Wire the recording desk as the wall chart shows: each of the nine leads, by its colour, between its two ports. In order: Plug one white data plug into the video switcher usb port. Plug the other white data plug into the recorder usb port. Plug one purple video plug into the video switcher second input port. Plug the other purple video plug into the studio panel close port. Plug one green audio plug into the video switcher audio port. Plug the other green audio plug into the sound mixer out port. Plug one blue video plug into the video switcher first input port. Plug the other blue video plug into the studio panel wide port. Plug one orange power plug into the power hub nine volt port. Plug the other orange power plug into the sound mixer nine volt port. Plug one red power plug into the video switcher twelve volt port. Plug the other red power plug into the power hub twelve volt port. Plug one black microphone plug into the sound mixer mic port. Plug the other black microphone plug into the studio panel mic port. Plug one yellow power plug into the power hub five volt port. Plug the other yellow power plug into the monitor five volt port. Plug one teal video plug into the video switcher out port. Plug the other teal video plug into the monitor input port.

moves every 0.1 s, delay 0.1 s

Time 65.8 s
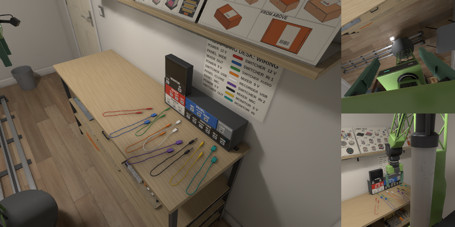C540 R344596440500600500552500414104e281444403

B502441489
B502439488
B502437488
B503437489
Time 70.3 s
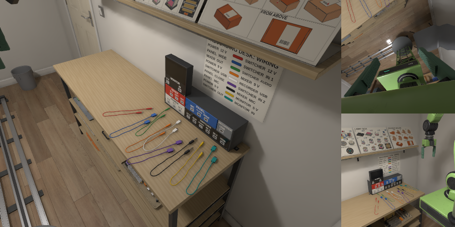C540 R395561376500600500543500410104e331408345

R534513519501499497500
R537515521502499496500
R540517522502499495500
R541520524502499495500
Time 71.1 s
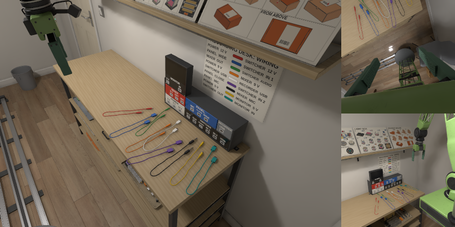C540 R426575394510599505546500411104e363415362

R537526525502499495460
R535526524503499495460
R534527523503498495460
R535529524502499495460
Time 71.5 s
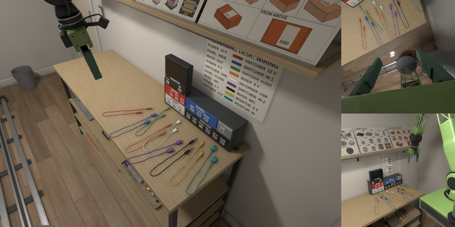C540 R444588406517598509547500412076e386425376

R534530524502499495460
R531530523503499495472
R529532523503499496500
R530534524503499496500
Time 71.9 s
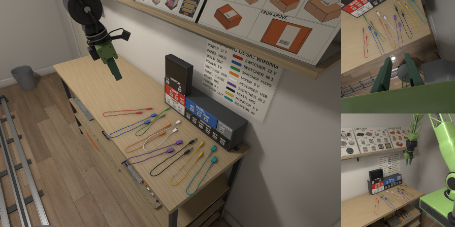C540 R458601417523597513549500413026e403437387

R529535523503499495500
R526534521503499495500
R525535521502498495500
R525537523502498495500
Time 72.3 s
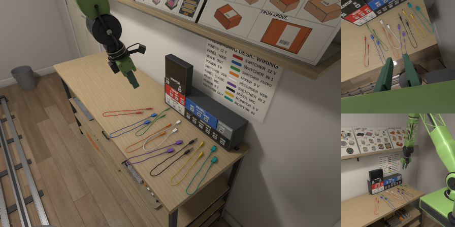C540 R470617427529594517550500414026e418451397

R523538522503499496500
R521537520503499496500
R520538519503499495500
R519541520503499495500
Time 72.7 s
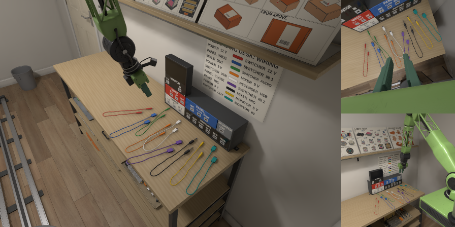C540 R480634436534592520552500415026e431467407

R518543520503499495500
R517543519503499495500
R515543518503499496500
R513543518503499496500
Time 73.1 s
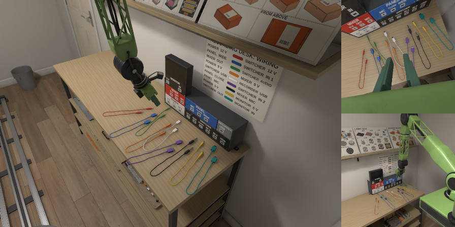C540 R488653445539589525553500415026e442487417

R511544517503499495500
R510545516502498495500
R508545515502498495500
R506544513503499496500
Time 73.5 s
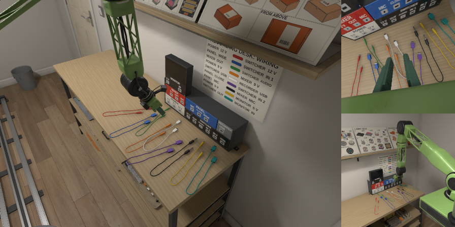C540 R492670452544585528555500416026e448502424

R504536510503500497500
R502526507502500497500
R501513504
hold
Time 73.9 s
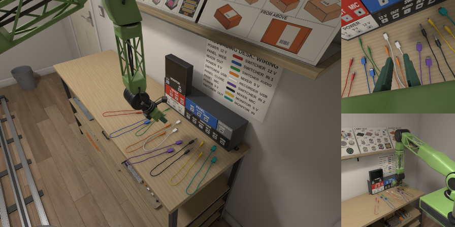C540 R494687457548582532555500417026e454520430

hold
hold
R509509506500495500500
R518519512500491500500
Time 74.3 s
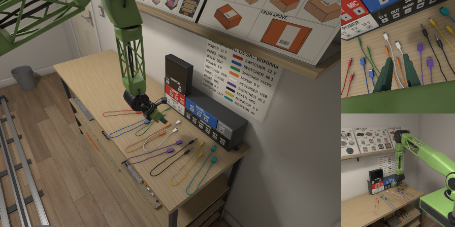C540 R494688458548582532556500417026e455522430

R524528516500487500500
R525532518500485500500
R521530515500487500500
R514524511501490500500
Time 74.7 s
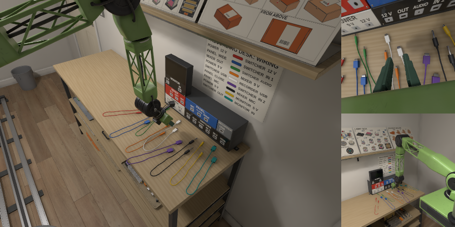C540 R505701465540582541571500430026e462536428

R507512506501494500500
R502503501
hold
hold
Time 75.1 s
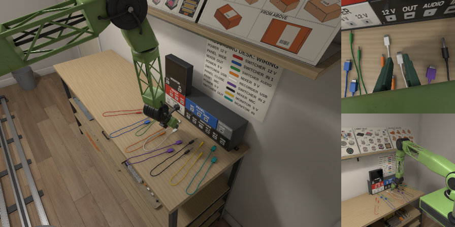C540 R507705467537582544576500435026e463540427

R501507501499501500500
R501513501499502501500
R502516501499503501500
R503514501499502501500
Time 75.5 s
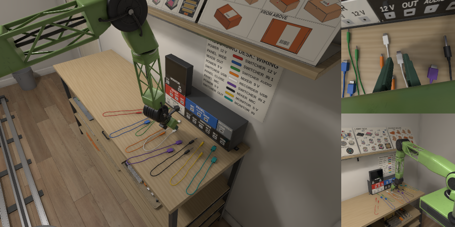C540 R507709467537583542575500434026e463545428

R501512501
R500511500
R500507500
R500503500
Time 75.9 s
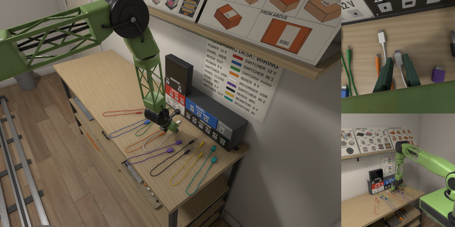C540 R508715468537583541574500433026e464549429

hold
R500501500500501500474
hold
hold
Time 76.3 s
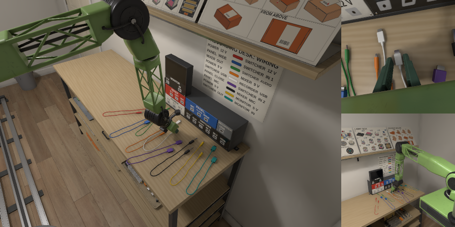C540 R508715468538583541574500432023e464549429

hold
hold
hold
R500497500
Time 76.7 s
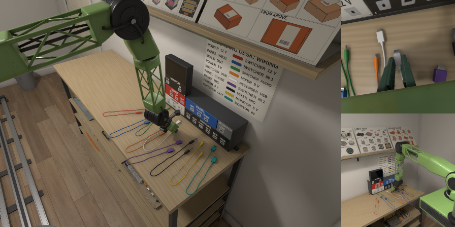C540 R508715468537583541574500432016e464549429

R500485500
R503474497
R518477486500502500500
R534488473500503500500
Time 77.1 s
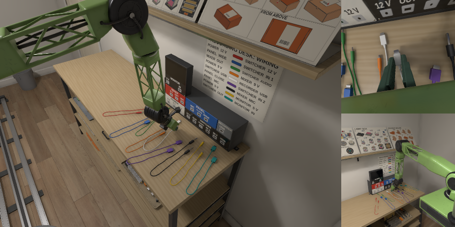C540 R509707467538583541573500432016e464542426

R541496468500503500500
R542499467501503499500
R542501468501504499500
R544502469500504499500
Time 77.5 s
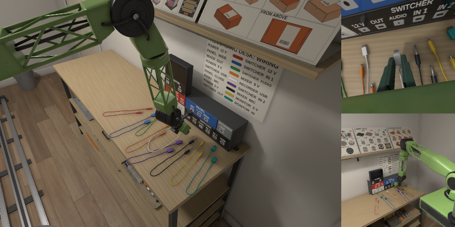C540 R528706453540583540570500429016e472543411

R544502471500503499500
R545503472501503499500
R545505473501503499500
R543505476500503500500
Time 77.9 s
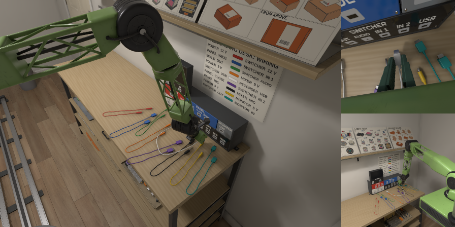C540 R545707442543582538567500425016e477548401

R537503486
R529503495500502499500
R517501499
hold
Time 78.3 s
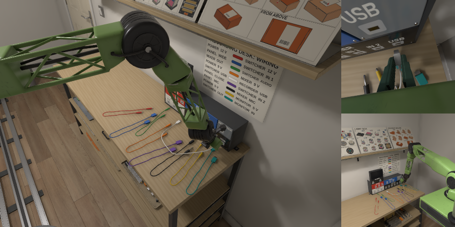C540 R563709435544582537564500423016e482556394

hold
hold
hold
hold
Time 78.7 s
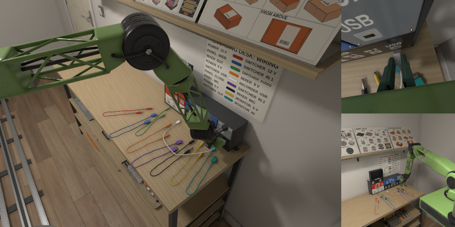C540 R563709435545582537564500423016e482556394

hold
hold
R502501502
R505502504
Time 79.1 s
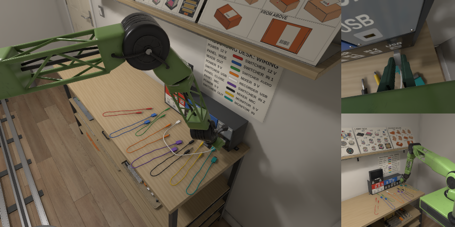C540 R564709435545582537564500423016e482556394

R506502505
R505501504
R506501505
R507501506
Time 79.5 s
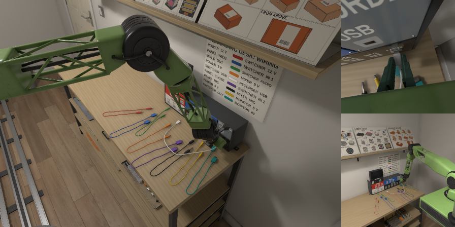C540 R565709436545582537564500423016e482557395

R508501506
R508501506
hold
R506501505
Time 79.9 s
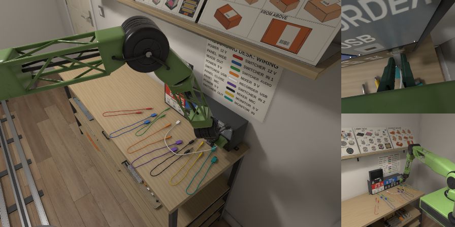C540 R566709437544582536564500423016e481558395

R504501503
R501501501
hold
R500501501
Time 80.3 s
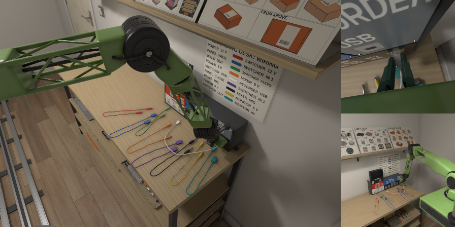C540 R566709437545582536564500423016e481558395

hold
hold
R500501501500499500510
hold
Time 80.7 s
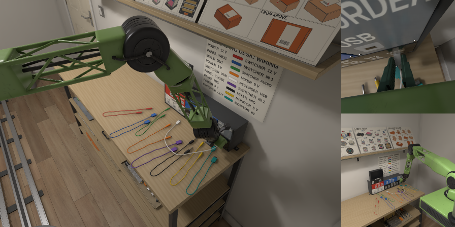C540 R566709437545582537564500423017e481558395

hold
hold
R496494499
R489485498
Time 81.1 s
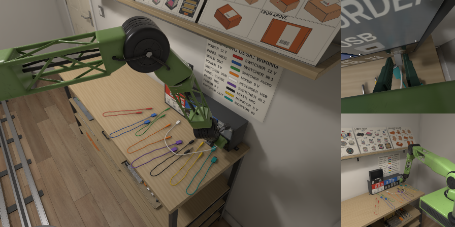C540 R566708438544582537564500423026e481557395

R480482504500499500500
R471488516500497501500
R466495527500495501500
R464498533500494500500
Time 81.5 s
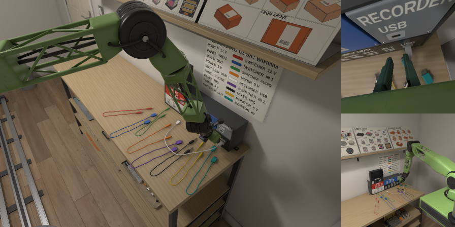C540 R554703444542582539568500426026e478548400

R464499534500494500500
R464501534500494500500
R465501533500493500500
R464500533500493501500
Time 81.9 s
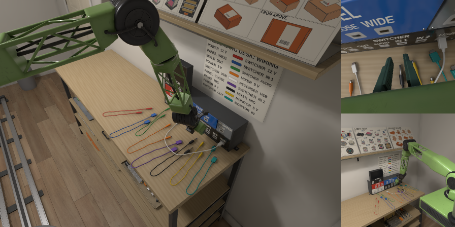C540 R540703457540582542573500432026e474545409

R464500533500494501500
R465500534500494500500
R464501534500493500500
R465501533500494500500
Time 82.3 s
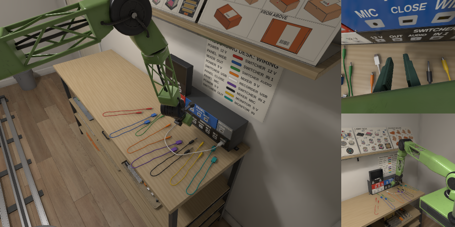C540 R521703473534582546581500441026e465542424

R471504528500495500500
R481509522501496501500
R490510513500497501500
R496505506500499500500
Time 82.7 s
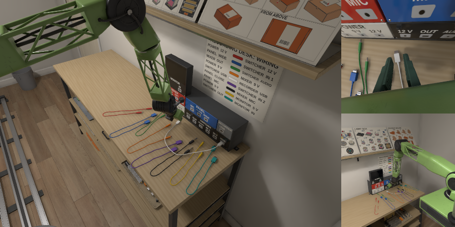C540 R512706483531582548584500446026e461544432

hold
hold
hold
R501505501499501500500
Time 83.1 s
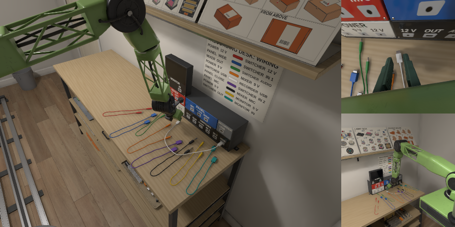C540 R512706483531582548584500446026e461544432

R502511503499502501500
R502514504499502501500
R502514502499502501500
R501512501
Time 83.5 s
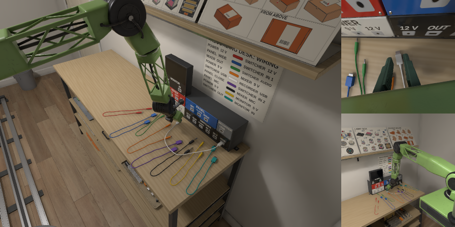C540 R512711484531583546582500443026e461548434

R501511501500501500500
R500507500
R500503500
R500501500
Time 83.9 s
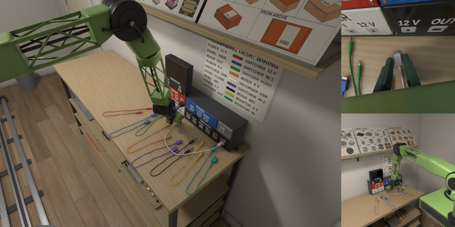C540 R513714485532583546582500442026e461553435

hold
R500500500500500500474
hold
hold
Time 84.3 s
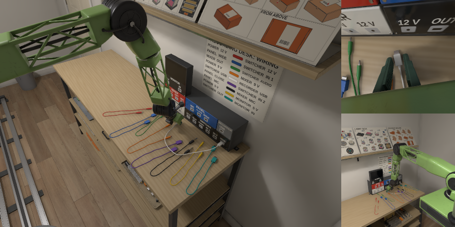C540 R513715485532583546582500442019e461553435

hold
hold
hold
R499498500
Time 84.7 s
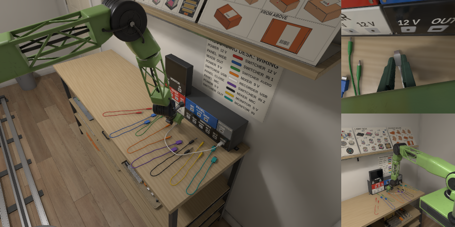C540 R513715485532583546582500442016e461553435

R498487498
R498474496500501500500
R504467490500503500500
R513466484500505500500
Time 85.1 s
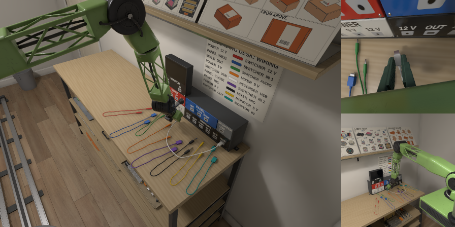C540 R513705483533583545580500441016e460543433

R524475474500505500500
R531484467500505500500
R535490464501505500500
R535492463500506499500
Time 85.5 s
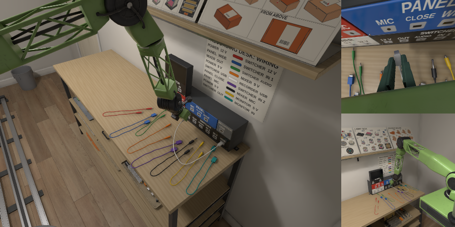C540 R526696469537583543575501434016e465536421

R535493463500506499500
R535494464500506499500
R535493463500506500500
R535493463500505500500
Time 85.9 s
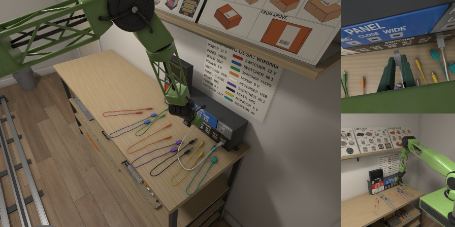C540 R542693453541582539569500428016e472536408

R535494464501505499500
R534494467501505499500
R530495478
R525496489499502500500
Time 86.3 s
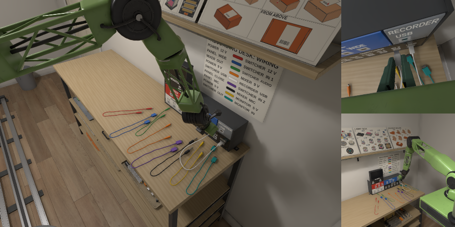C540 R557691439544582538565500424016e477538397

R515499497
hold
R500499500
hold
